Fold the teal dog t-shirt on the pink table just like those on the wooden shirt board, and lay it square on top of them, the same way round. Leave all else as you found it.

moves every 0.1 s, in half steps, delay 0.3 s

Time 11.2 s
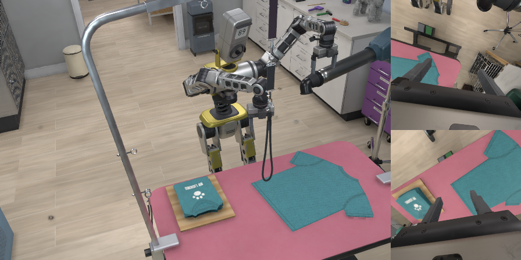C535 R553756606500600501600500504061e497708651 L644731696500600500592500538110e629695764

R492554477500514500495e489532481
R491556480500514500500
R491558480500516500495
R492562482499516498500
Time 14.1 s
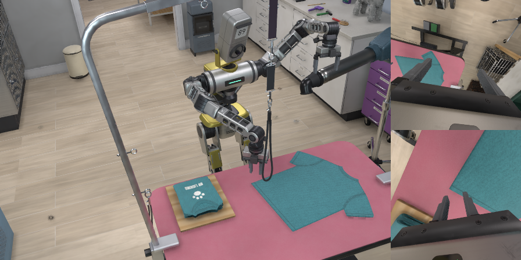C535 R548805593500600500594500465033e493734639 L649736700494599487595509529110e635703772

L506526495477520504500
L502528490476522505500
L497528484473522504500
L491528476472524502500
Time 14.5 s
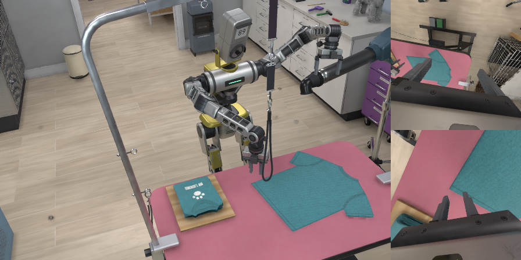C535 R548805593500600500594500465033e493734639 L651741700488596474598516515110e641716778

L484524470470526501500
L478522462467528500500
L473520455466530498500
L465518448466532498500e517594459
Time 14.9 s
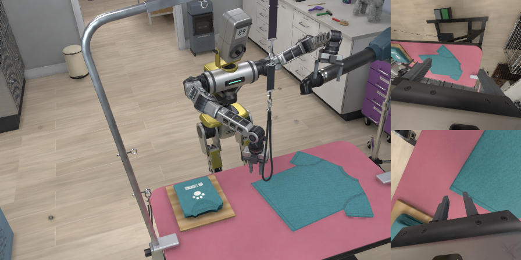C535 R548805593500600500594500465033e493734639 L650747696480589458598519494110e647732780

L456520437468534502500e514594443
L446528426473534504500e510582430
L444536425483532506500
L503506497502500499500
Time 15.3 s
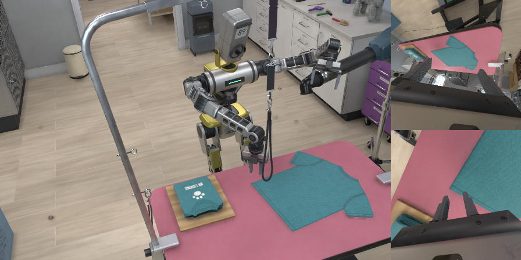C535 R548805593500600500594500465033e493734639 L643751686469576443594513467110e651752775

L501504497
L502502499500500500500
hold
hold
